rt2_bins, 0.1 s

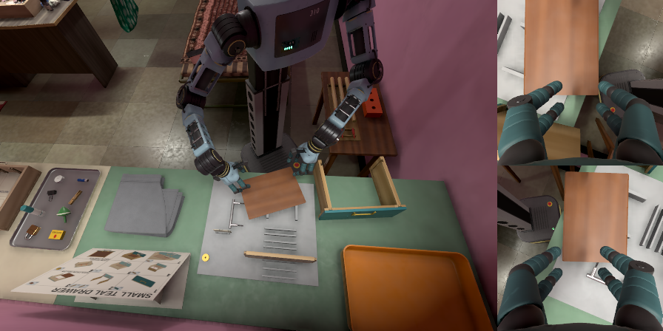R 361 -374 142, 6 40 -92, 99 -14 0, 54, tips 19 -35 132, 19 36 131, -19 36 132, -19 -36 132. L 397 -139 110, -7 -40 -91, -98 18 0, 50, tips 19 33 131, 19 -33 131, -19 -33 131, -19 33 131. Base. Camera 727 -464 947, -45 16 -88, 44 90 -6

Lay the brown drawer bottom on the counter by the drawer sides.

0 128 128 118 128 129 127 158 128 132 127 128 123 127 128 123 127 128 133 127 128 128 127 128 128 128 140 128 128 128 128 128 128 128 128 128 128 128 128 128 128 128
